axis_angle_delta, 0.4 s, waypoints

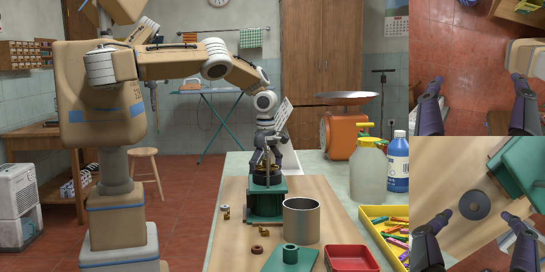R 489 -139 89, -1 0 -100, -86 -50 1, 94, tips 0 -56 146, 0 55 147. L 166 714 231, 0 0 -100, 0 -100 0, 126, tips 0 75 146, 0 -74 147. Base. Camera 117 -1365 470, 14 97 -19, 99 -15 -5

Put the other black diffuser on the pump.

right position: 0.3 0.5 -2.7; rotation: 0.10 -0.99 0.01 0.6; gripper: 9.4; thumb: 0.0 0.0 0.0; index: 0.0 0.0 0.0
left position: 0.0 0.0 0.0
base: 0.0 0.0 0.0
